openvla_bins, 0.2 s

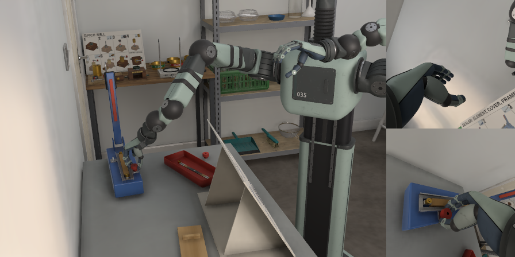R -201 127 1509, 3 92 38, -86 -17 49, 23, tips 13 21 104, 20 57 105, 5 56 105, -9 36 47. L 247 -171 1212, -71 71 3, 63 62 47, 49, tips 12 -8 104, 17 -70 105, 4 -70 105, -11 -71 102. Base. Camera 755, -4 -93 -37

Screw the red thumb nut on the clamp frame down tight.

127 128 127 124 72 104 101 128 124 128 128 132 128 128 132 128 128 128 130 128 128 128 128 128 128 156 128 128 128 128 128 128 128 128 128 128 128 128 128 128 128
